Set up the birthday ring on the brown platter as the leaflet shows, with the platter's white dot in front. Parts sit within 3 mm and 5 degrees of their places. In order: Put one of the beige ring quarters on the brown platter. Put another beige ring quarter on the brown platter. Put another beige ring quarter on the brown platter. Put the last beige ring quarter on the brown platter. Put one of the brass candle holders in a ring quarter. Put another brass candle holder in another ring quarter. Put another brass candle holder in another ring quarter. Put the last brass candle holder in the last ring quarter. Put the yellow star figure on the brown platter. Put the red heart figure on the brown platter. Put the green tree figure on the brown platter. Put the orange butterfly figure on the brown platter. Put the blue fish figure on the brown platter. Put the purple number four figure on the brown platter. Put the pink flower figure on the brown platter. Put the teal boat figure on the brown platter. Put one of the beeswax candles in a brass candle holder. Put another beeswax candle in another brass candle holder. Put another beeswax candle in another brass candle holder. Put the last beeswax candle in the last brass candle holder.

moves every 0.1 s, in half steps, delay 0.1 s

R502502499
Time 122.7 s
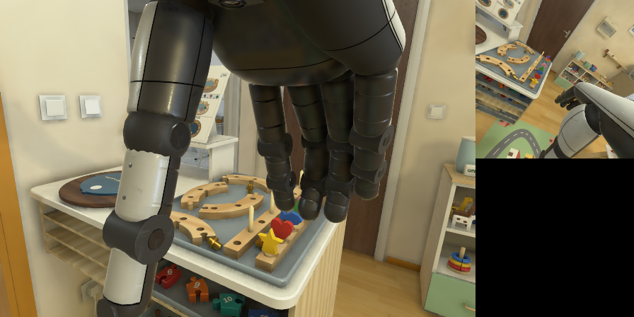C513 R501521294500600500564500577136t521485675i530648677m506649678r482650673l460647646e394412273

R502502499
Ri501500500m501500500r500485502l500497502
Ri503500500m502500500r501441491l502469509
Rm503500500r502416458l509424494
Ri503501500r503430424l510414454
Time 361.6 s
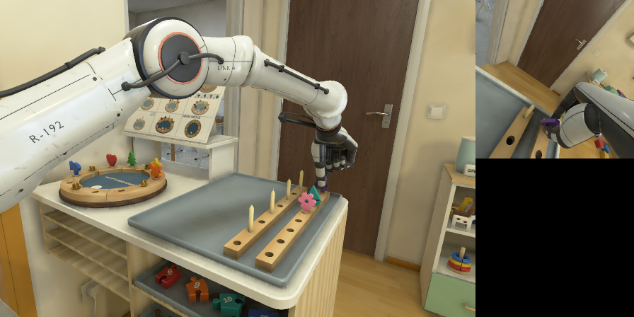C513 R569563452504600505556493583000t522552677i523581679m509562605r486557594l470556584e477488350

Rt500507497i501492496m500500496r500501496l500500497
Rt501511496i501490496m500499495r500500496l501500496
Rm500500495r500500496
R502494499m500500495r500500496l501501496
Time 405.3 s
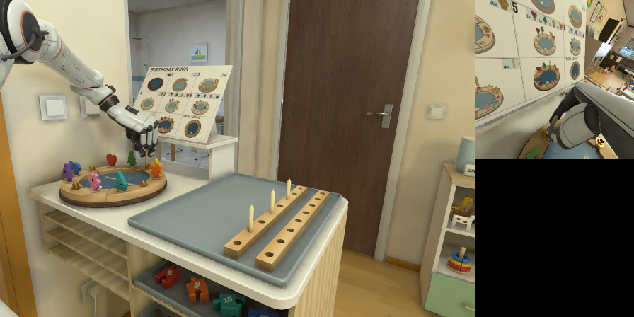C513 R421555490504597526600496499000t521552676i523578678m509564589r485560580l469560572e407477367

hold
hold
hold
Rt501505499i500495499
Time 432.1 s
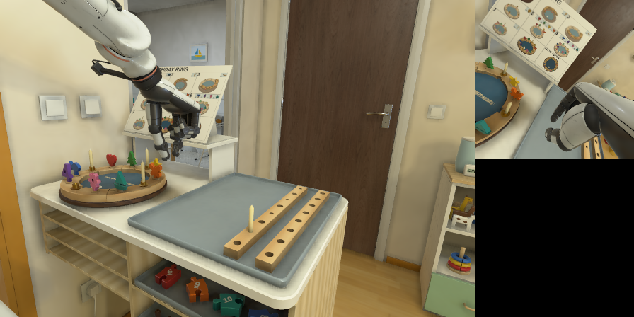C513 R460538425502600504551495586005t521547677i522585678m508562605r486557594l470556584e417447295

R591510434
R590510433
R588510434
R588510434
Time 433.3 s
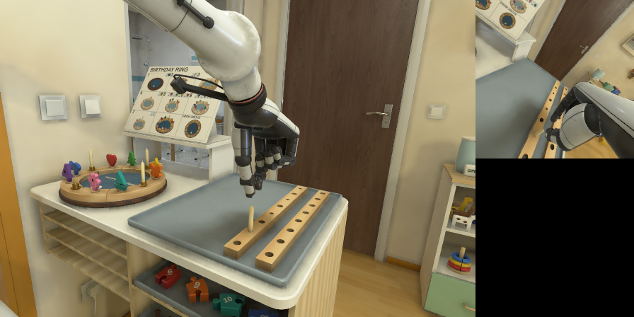C513 R511547387502600505551495586005t521547677i522585678m508562605r486557594l470556584e419447301

hold
hold
hold
R494520502
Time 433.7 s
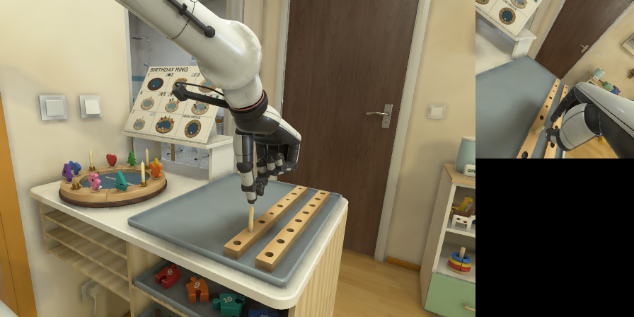C513 R512549387503600504551495586005t521547677i522585678m508562605r486557594l470556584e419447301

R489540505
R492550503
R500548500
R502544499
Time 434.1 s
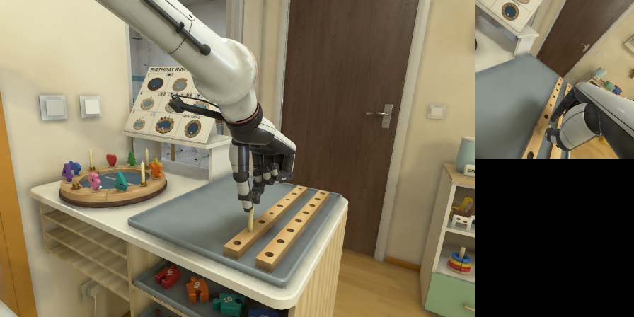C513 R510556388502600504551496586005t521547677i522585678m508562605r486557594l470556584e422447303

R502540499
R500524497
hold
hold
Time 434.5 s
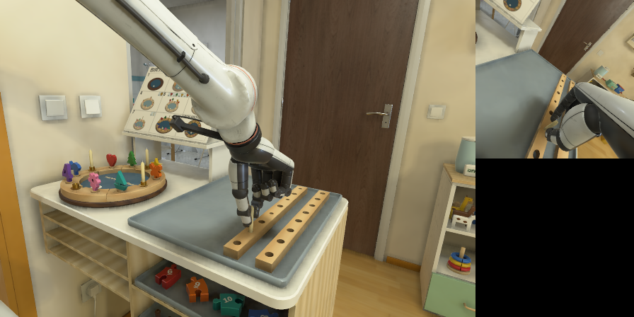C513 R510563388502600504551496586005t521547677i522585678m508562605r486557594l470556584e424447305

hold
Rt500504500i501498501
Rt500506500i501496501
Rt500506500i501495500
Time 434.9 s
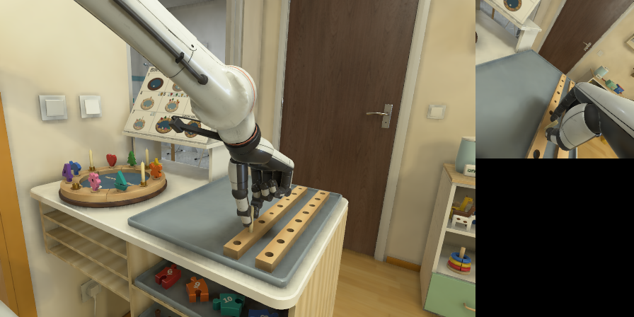C513 R510563388503600504551495586001t521550677i523584679m508562605r486557594l470556584e424447304

Rt500506500i501493500
Rt500503500i500495500
Rt501504498i500495498m500500499
Rt501508497i500492496m501500495r500500496l500500497
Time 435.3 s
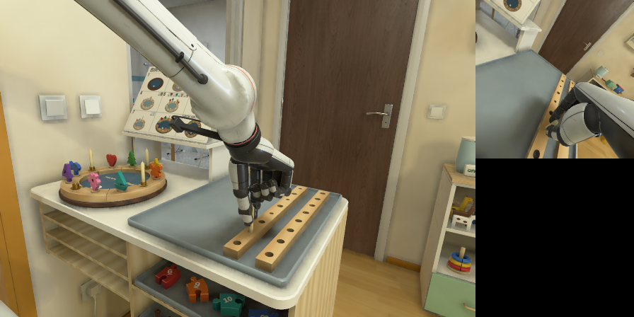C513 R510562388503600504551495586000t521553678i523580680m508562605r486557594l470556584e424447304

Rl501501496
R502502496t500509498i501492498m500500495r500500496
R502492496m500500496r500500496l501501496
R503482498m500500496r500500496
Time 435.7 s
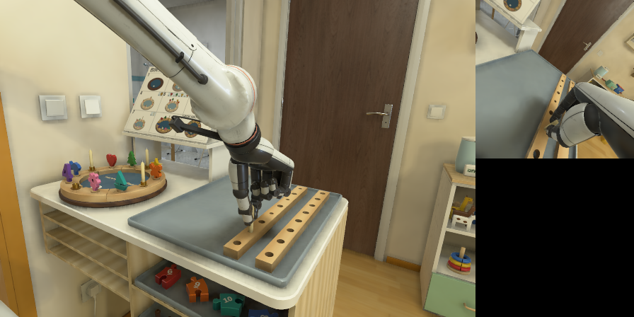C513 R510562388503600504551495586000t521554677i523580679m509562600r486557589l470557580e424447304

R503476498m500500496r500501496l500501497
R499472498m500500496r500501496l500501497
R485462503m500500496r500501496l500501497
R468454511m500500496r500501496l500501497
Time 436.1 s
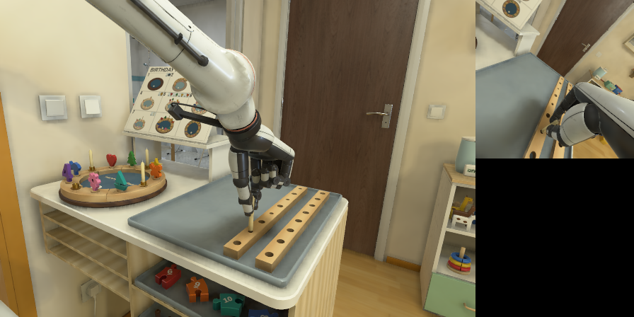C513 R509555388503600504551495586000t521554677i523580679m509563594r486558583l470558575e420447302

R439456522m500500496l500501497
R417466528m500501496r499502498
R403474533
R401480534
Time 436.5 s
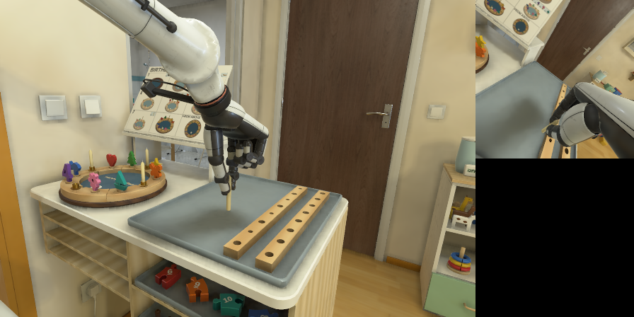C513 R494547394503600504551495586000t521554677i523580679m509564590r486559581l469559573e412447295

R401488534r500502499
R403490536501498504500
R399490538
R401490537
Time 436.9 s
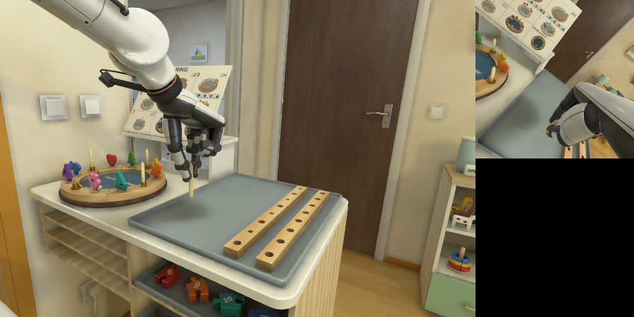C513 R472543402503600503551495586000t521554677i523580679m509564589r486561580l469559572e408449284

R398490537
R398492537
R399490538
R403490536
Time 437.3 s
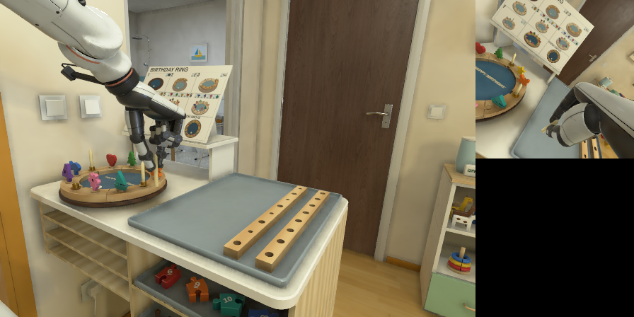C513 R447540412504600504551495586000t521554677i523580679m509564589r486561580l469559572e415449279

R398490537
R399492538
R403492536
R403494536
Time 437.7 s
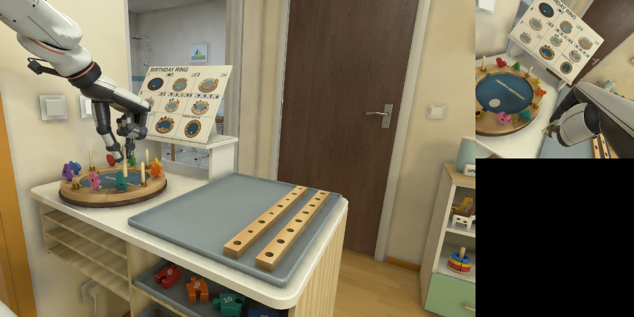C513 R427538419504600504551495586000t521554677i523580679m509564589r486561580l469559572e419448283

R401496537
R403500536
R404508535
R410516533
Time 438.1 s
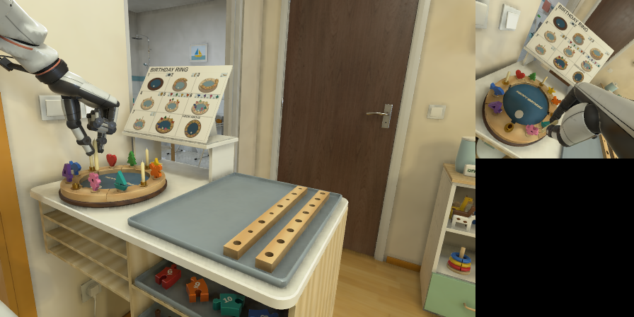C513 R405537427504600504551495586000t521554677i523580679m509564589r486561580l469559572e421447295

R418532530
R433546524
R461550514
R486544505
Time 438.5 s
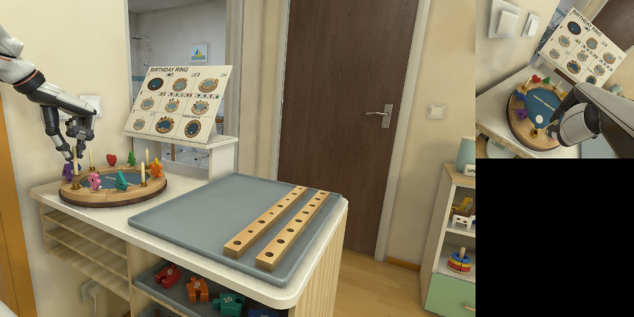C513 R389544434504600503551495586000t521554677i523580679m509564589r486561580l469559572e416447308

R500526500
R503508498
hold
R503500498501500502500
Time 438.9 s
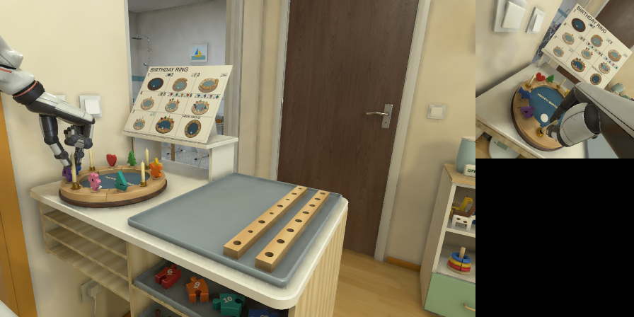C513 R388549434503600504551495586000t521554677i523580679m509564589r486561580l469559572e415447311

hold
hold
R503506500
R503510500
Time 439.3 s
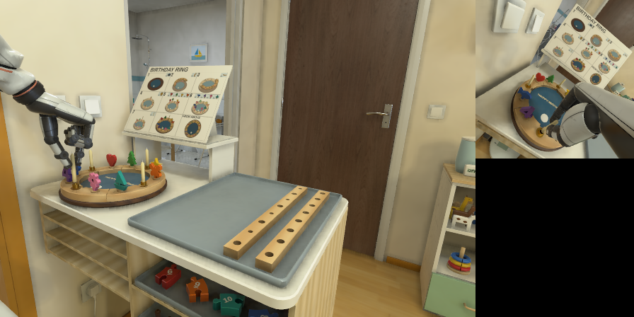C513 R388549434502600504551495586000t521554677i523580679m509564589r486561580l469559572e415447311

R503512500
R503510498
R503510498
R502510499
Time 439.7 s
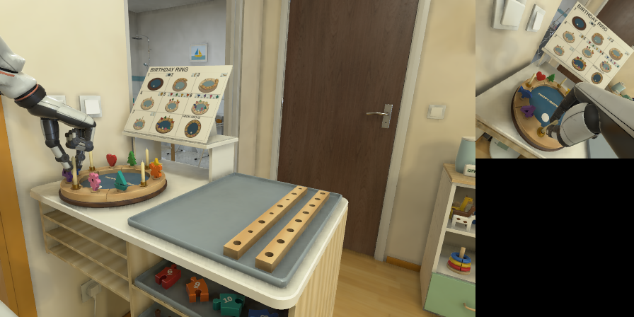C513 R388551434502600504551495586000t521554677i523580679m509564589r486561580l469559572e414447312

R502512499
R500512497
R502510496
R503510498
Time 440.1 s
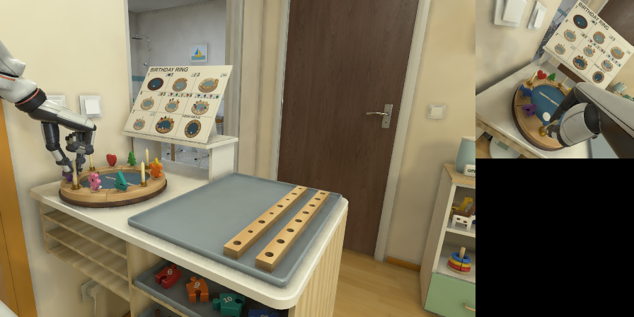C513 R388553434502600504551495586000t521554677i523580679m509564589r486561580l469559572e414448312

R502510499
R502510499
R502506499
hold
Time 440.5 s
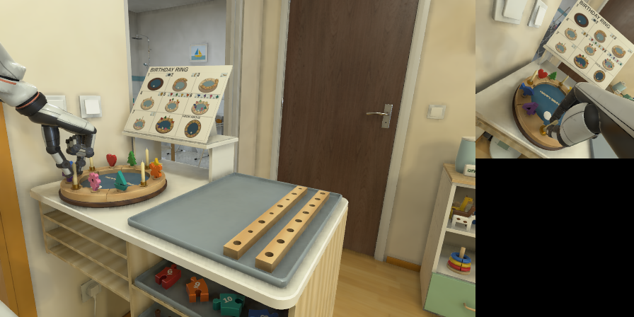C513 R388555434502600504551495586000t521554677i523580679m509564589r486561580l469559572e414448313

hold
Rt500504499i501495499
Rt501500500i500499500
R500500497t500499500i500501500
Rt500498500i500502500
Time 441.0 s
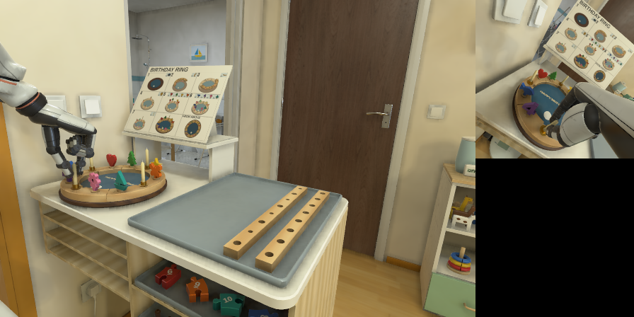C513 R388555434502600504551495586000t521553677i523581679m509564589r486561580l469559572e414448313

Rt500498500i500503500
Rt500498500
Rt500493499i499507499m500499506r500499502l501498504
Rt500488499i498511499r500497509l500498504
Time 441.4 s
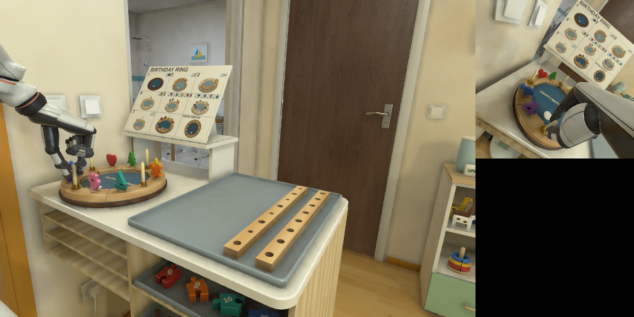C513 R388555434502600504551495586002t521550677i523583679m509564589r486561580l469559572e414448313

Rt500484499i498516499m500498511r500499507l501497508
Rt500483500i499517500m500500506r500499504
Rt500483500i500517500m499502505r500500503l500500504
Rt500487500i500513500m499500503l500500503
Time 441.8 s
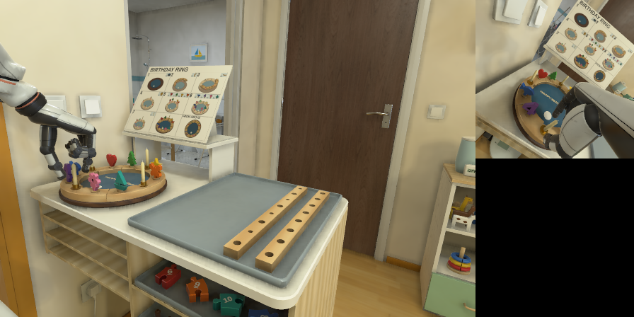C513 R388555434502600504551495586029t521532676i521602678m509562600r486559587l470556580e414448313

Rm500500503r500500503
Rm500499504r500500503l501500502
Rr500500503l501500502
Rr500499502
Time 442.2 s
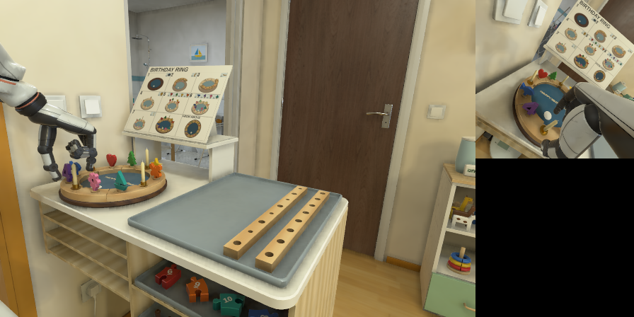C513 R388555434502600504551495586044t521521676i521612678m509562604r486558591l470556583e414448313

Rr500499502
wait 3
R502490499
R503474498
R503458498
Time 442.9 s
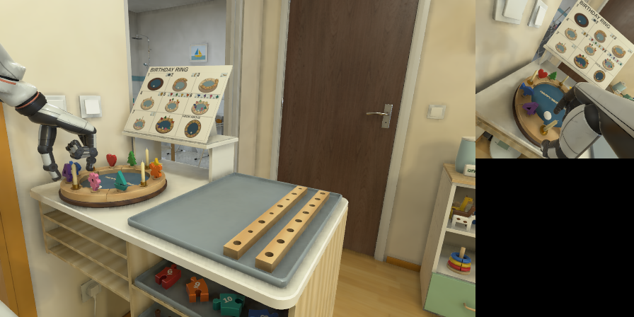C513 R388554434502600504551495586045t521521676i521612678m509562605r486557594l470556584e414447312

R503452498
R511450495498498501500
R523448488498496501500
R550452477498490501500
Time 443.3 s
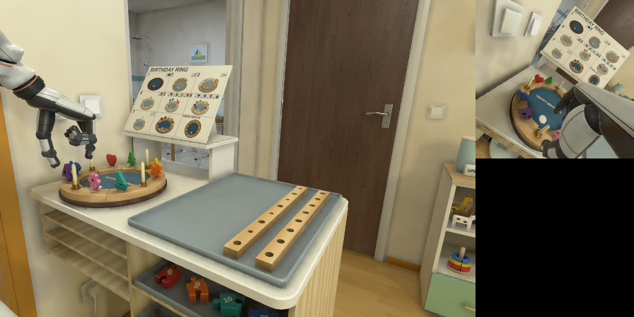C513 R389543434502600504550496586045t521521676i521612678m509562605r486557594l470556584e417447306

R576464465498484501500
R592476456497482500500
R599484453497482500500
R599490453498482501500
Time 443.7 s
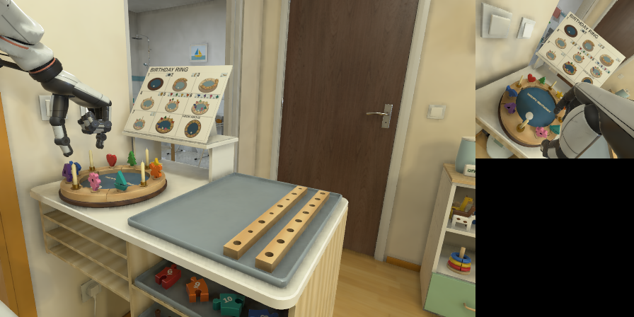C513 R403536427501600503541497591045t521521676i521612678m509562605r486557594l470556584e421447294

R599496453497480500500
R596500455497480500500
R592506456497482500500
R576514462498486497500
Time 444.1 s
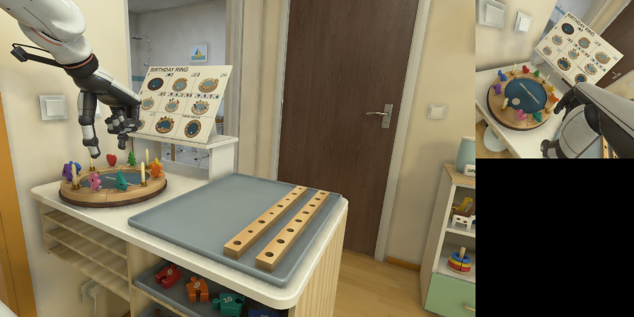C513 R426534416499600501525499597045t521521676i521612678m509562605r486557594l470556584e416450278

R555524473498490497500
R534524485
R517514493497498500500
hold
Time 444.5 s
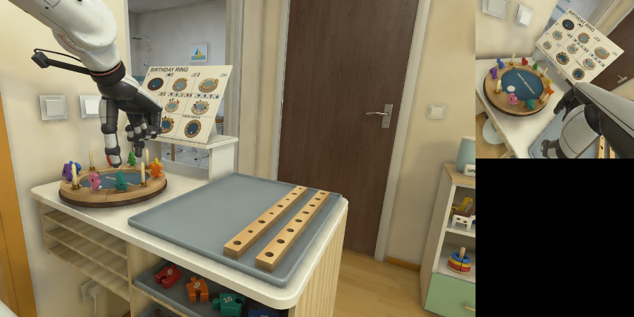C513 R436538411500600500519500598045t521521676i521612678m509562605r486557594l470556584e413450279

hold
hold
hold
hold
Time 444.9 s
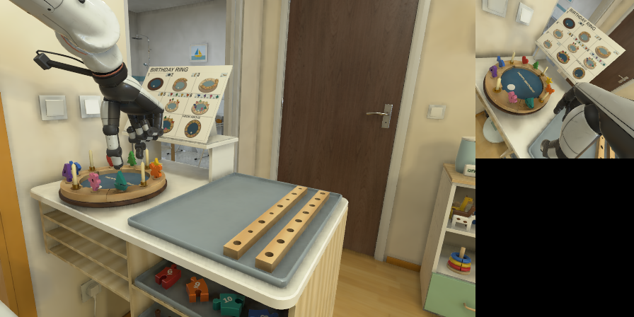C513 R436538411500600500519500598045t521521676i521612678m509562605r486557594l470556584e413450279

R503502498
hold
hold
hold
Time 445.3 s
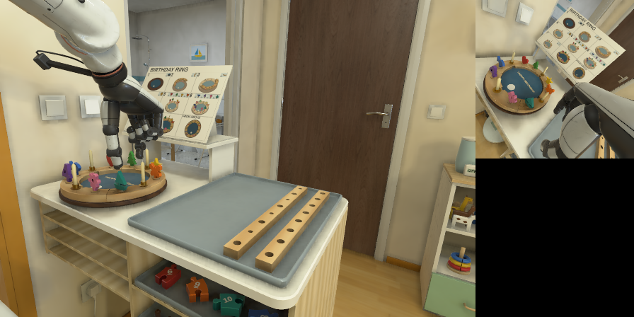C513 R436538411500600500519500598045t521521676i521612678m509562605r486557594l470556584e413450279

hold
hold
hold
hold
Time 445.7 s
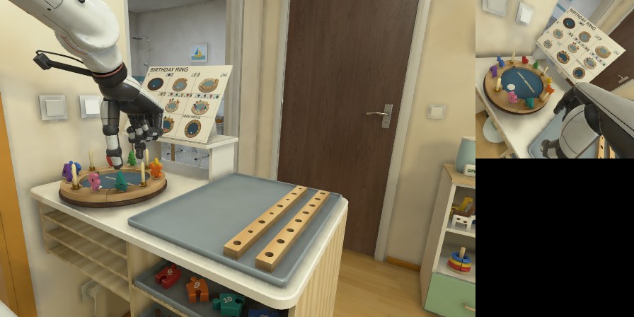C513 R436538411500600500519500598045t521521676i521612678m509562605r486557594l470556584e413450279

done
